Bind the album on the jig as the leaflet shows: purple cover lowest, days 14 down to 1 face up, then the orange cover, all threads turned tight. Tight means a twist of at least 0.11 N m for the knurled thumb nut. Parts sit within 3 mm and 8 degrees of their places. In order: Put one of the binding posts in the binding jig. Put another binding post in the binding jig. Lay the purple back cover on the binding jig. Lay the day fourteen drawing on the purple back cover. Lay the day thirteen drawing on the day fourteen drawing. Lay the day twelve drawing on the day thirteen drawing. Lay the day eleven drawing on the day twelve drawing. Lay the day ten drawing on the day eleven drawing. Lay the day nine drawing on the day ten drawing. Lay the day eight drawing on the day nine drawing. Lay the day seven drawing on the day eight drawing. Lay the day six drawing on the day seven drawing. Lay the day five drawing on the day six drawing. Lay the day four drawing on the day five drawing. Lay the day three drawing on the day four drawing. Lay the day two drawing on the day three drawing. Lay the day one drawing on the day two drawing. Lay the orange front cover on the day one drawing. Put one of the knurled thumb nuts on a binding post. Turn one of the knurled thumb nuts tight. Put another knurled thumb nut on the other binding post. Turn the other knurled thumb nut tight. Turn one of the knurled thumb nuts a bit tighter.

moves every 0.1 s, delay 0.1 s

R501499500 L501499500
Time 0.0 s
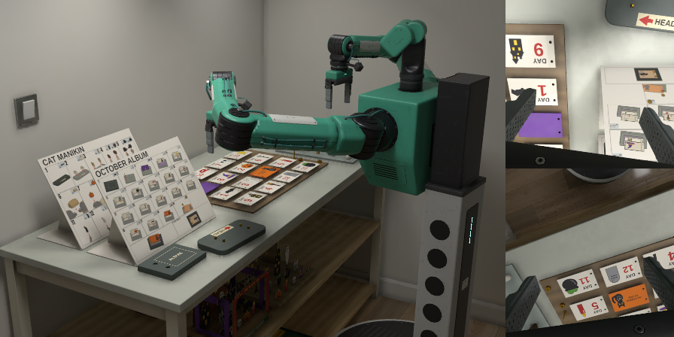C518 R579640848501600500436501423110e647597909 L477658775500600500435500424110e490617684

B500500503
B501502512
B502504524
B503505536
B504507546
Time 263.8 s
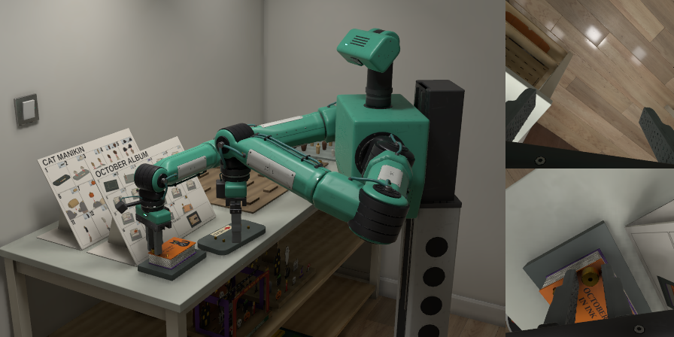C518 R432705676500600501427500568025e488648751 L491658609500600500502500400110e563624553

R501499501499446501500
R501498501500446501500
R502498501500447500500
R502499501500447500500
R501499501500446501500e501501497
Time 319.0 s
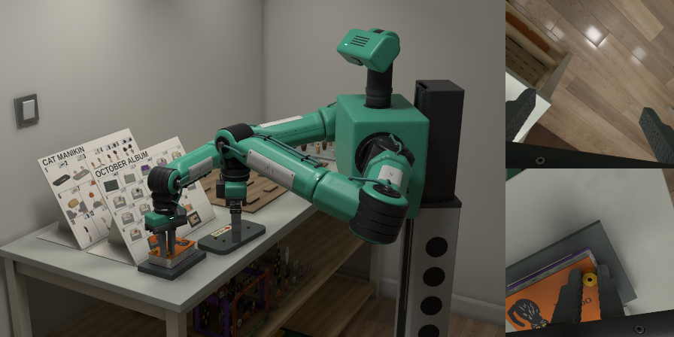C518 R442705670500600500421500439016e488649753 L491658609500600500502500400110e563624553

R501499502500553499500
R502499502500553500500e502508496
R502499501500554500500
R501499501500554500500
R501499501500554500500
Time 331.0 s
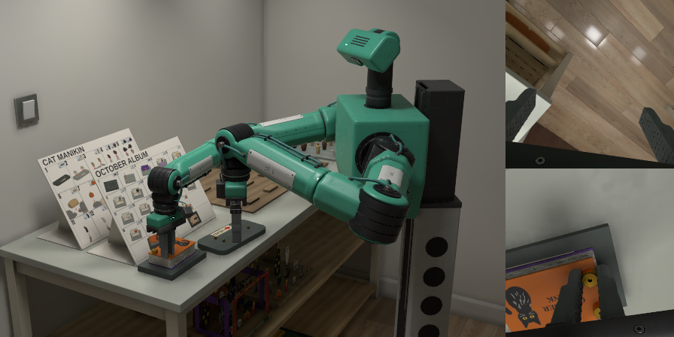C518 R442705670500600500435500424016e487647752 L491658609500600500502500400110e563624553

R501499502500554500500
R501499502500554500500
R501499502500553500500
R502499502500553500500
R502499502500554499500
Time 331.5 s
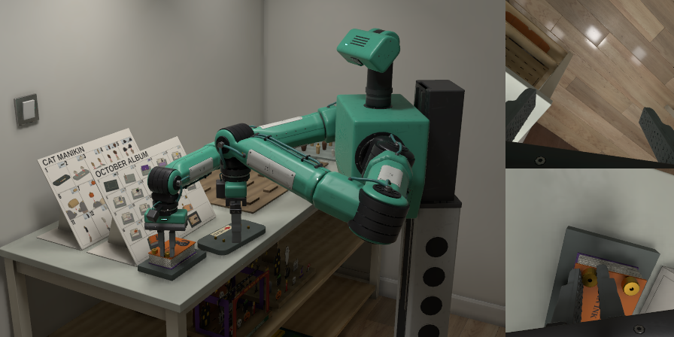C518 R442705670500600499401500516016e488650752 L491658609500600500502500400110e563624553

R502499502500554499500e503508494
R502499502501554500500
R502499502501554500500
R503499502500554499500
R503499502500553499500
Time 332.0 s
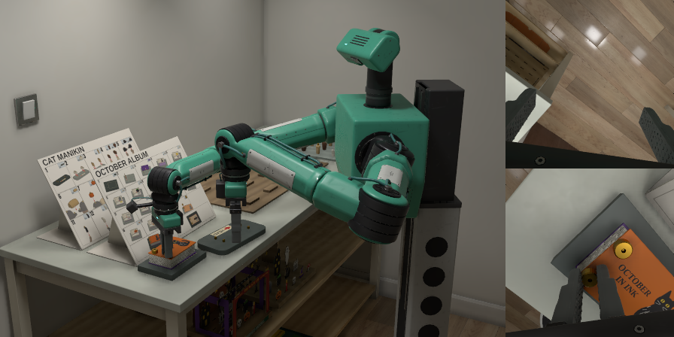C518 R442705670500600500465500594016e489653752 L491658609500600500502500400110e563623553

R503499502500554499500
R503499502500554499500
R503499501500554499500e504509493
R503499501501553499500
R503499501500553499500
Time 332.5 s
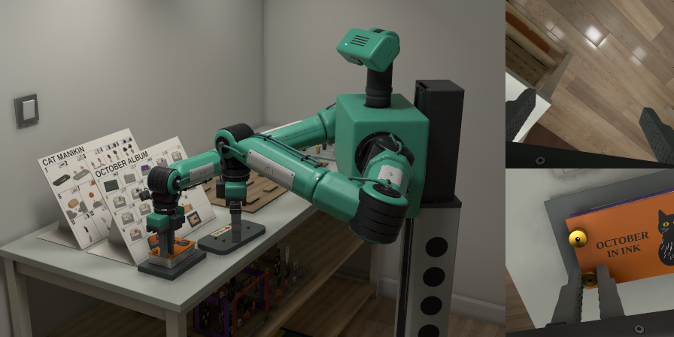C518 R442705671500600500570500571016e490658751 L491658609500600500502500400110e563623553

R503499501500554499500
R502499501500554499500
R502499501500546499510
R502499501500509500509
R502499501500469500500
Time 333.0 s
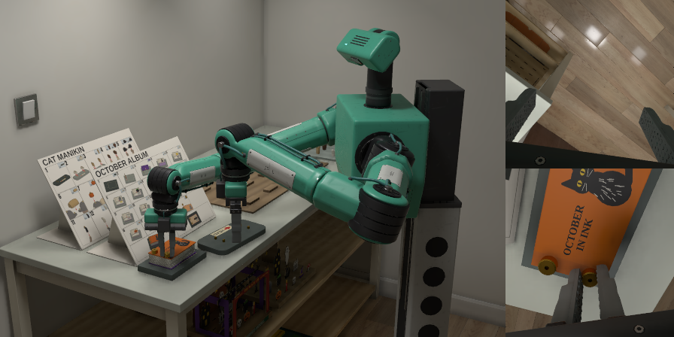C518 R442705671500600500600500491017e491660750 L491658609500600500502500400110e563623553

R501499501500451500500
R501499501500448500500e499495498
R501498501500448501500
R501498501500447501500
R501499501500448500500
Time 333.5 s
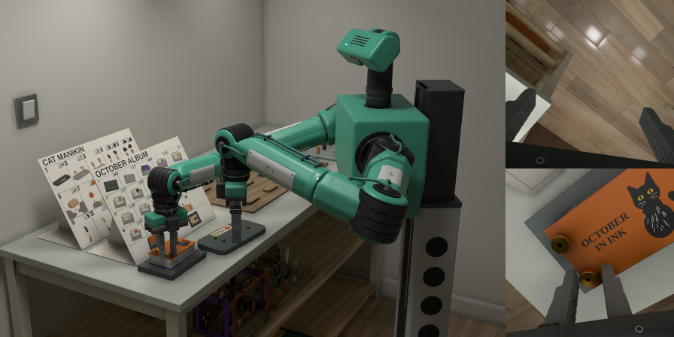C518 R442705671500600500568500574025e490657751 L491658609500600500502500400110e563623553

R501499501500448500500
R501498501500448501500
R501499501500449501500
R501499501500448500500
R501498501500448500500
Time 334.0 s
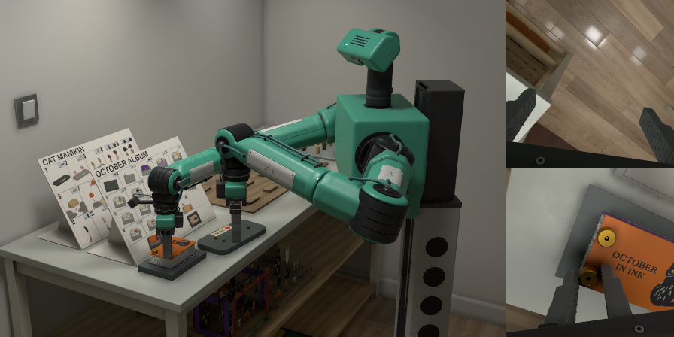C518 R442706671500600500485500599025e489654752 L491658609500600500502500400110e563623553

R501499501500448500500
R502499501500448500500e500499497
R501498501500449501500
R501499501500448501500
R501498501500448500500
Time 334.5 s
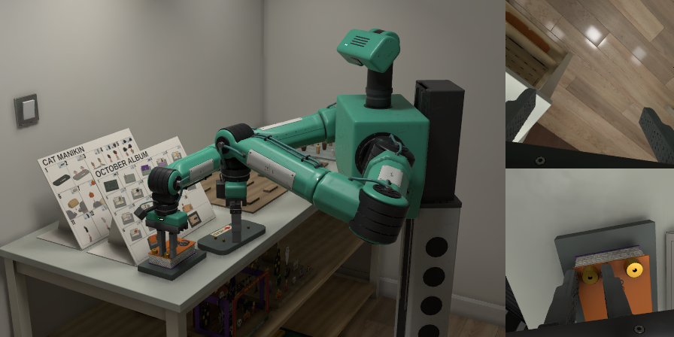C518 R442705671500600500405499531025e488651752 L491658609500600500502500400110e563624553

R501499501500448500500
R501499501500448500500
R501499501500449500500
R501499501500449500500
R501498501500448500500
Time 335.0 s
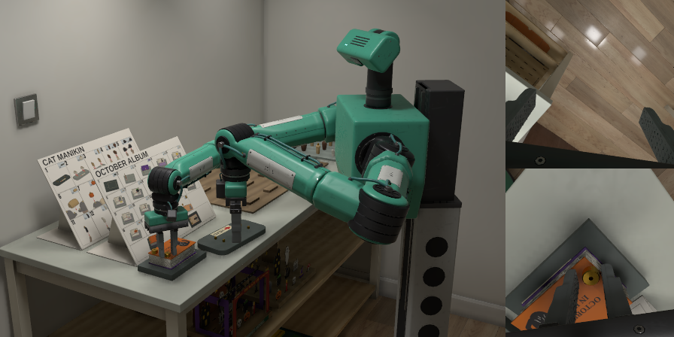C518 R442706671500600500422500437025e487648753 L491658609500600500502500400110e563624553

R501498501500448501500
R501499501500448501500
R501499501500448500500
R501499501500452500500
R501499501500470500500
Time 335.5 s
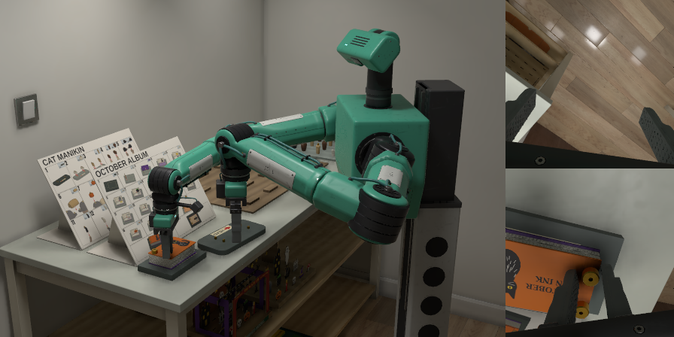C518 R442705671500600500510500401025e487646753 L491658609500600500502500400110e563624553

R501499501500490500500
hold
hold
R501498501500522500485e502505497
R501498501500544500500
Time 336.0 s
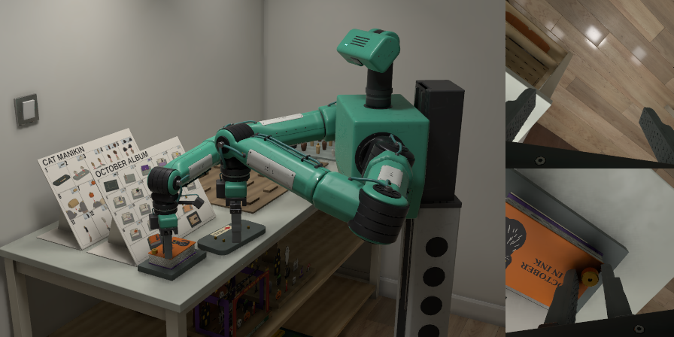C518 R442705671500600500523500403023e487646753 L491658609500600500502500400110e563624553

R502499501500551500500
R502499502500552500500
R502499502499552500500
R502499502499552500500
R501499502500552499500
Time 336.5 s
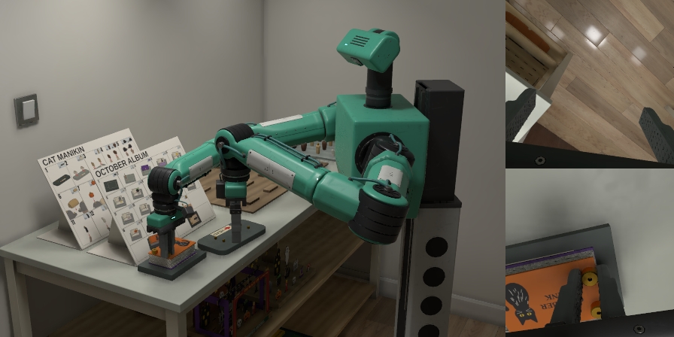C518 R442705670500600500439500421017e487647753 L491658609500600500502500400110e563624553

R501499502500552499500e503507496
R501499503500552500500
R502499503500552500500
R502499503500552500492
R502499503500552499500
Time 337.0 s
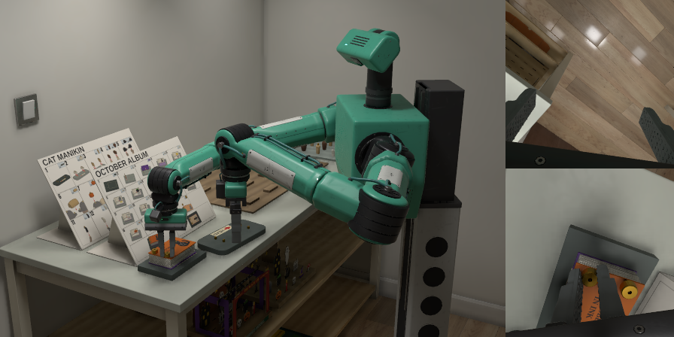C518 R442705670500600500400500508016e488650752 L491658609500600500502500400110e563624553

R502499503500553499500
R503500503500552499500
R503500503500552499500e503509495
R503500502500550499500
R503500502500537499500
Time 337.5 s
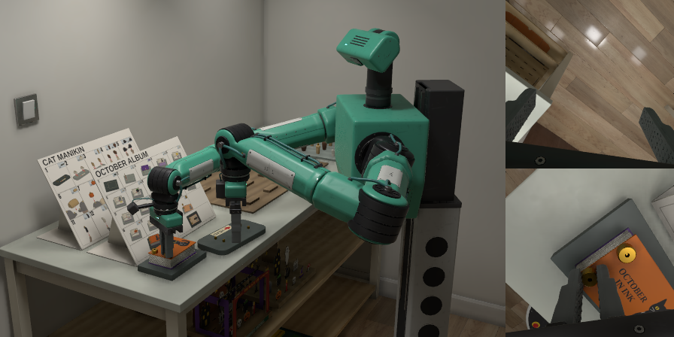C518 R442705670500600500461500592016e489653752 L491658609500600500502500400110e563623553

R503500502500524499500
R503500502500519499500
R503499502500518499500
R503499502500517499500
R503499502500517499500
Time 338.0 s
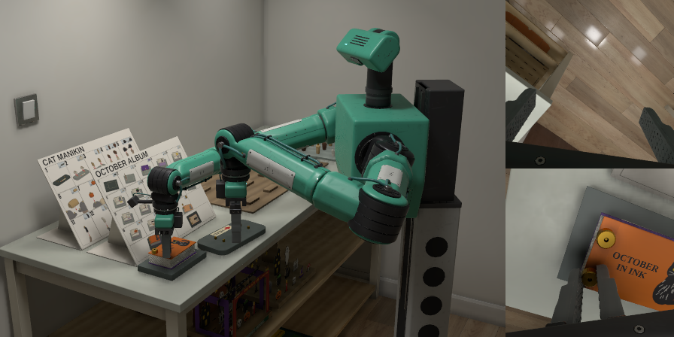C518 R442705670499600500502500600016e489654751 L491658609500600500502500400110e563623553

R503499502500518499500
R503500502500518499500
R503500502500517499500
R503500502500517499500
R501499501500497500500
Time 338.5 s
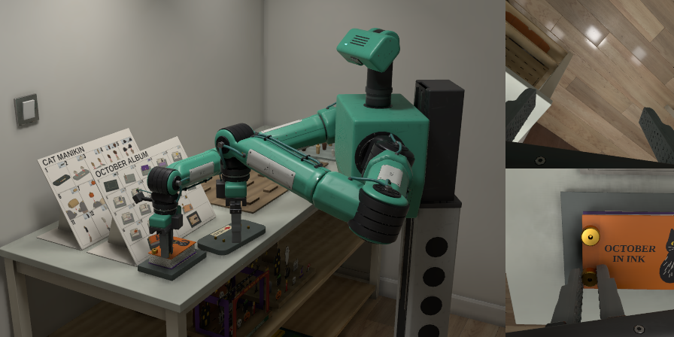C518 R442705671500600500537500593016e489655751 L491658609500600500502500400110e563623553

hold
hold
hold
hold
R501499501500499500511
hold
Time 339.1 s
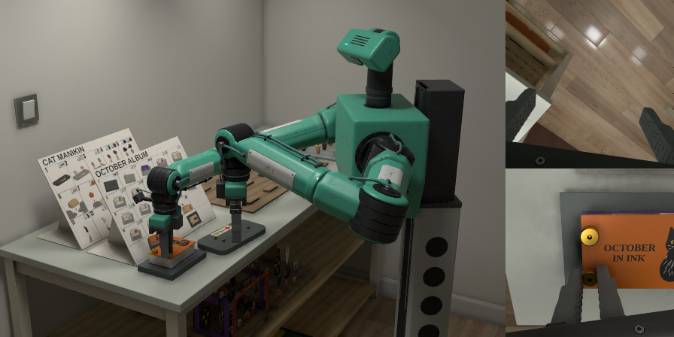C518 R442705671500600501532499595016e489655751 L491658609500600500502500400110e563623553

hold
hold
R501497502499497501500
R500489502499480501500
R497483504500461500500
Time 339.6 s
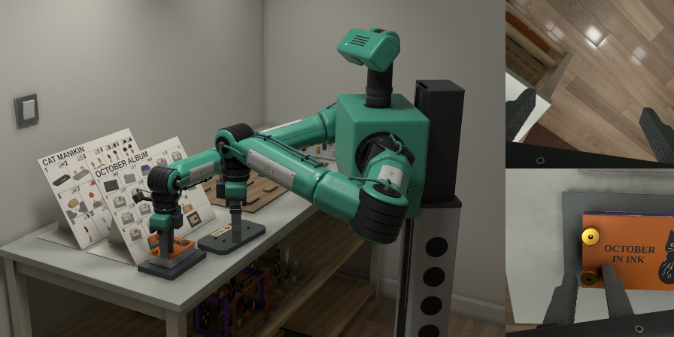C518 R441704671499600500519500598027e489654752 L491658609500600500502500400110e563623553

R488486509501453500500
R479495513500452500500
R481504512500451500500
R488510508500451501500
R495510504500451501500
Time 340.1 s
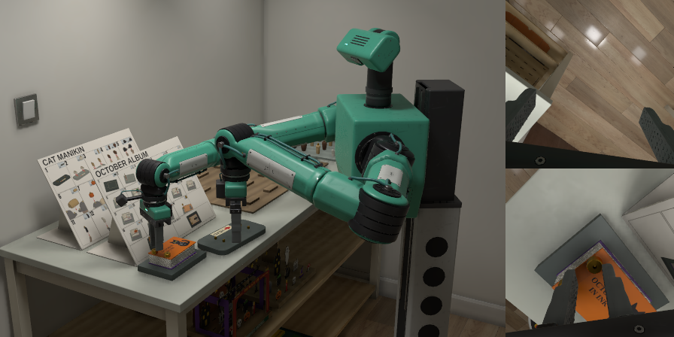C518 R433703675500600500433500574027e488648751 L491658609500600500502500400110e563623553

R500507502500458501473
R502504501499493500500
R502501501499530500500
R502501501500546500500e503508495
R502501501500549499500
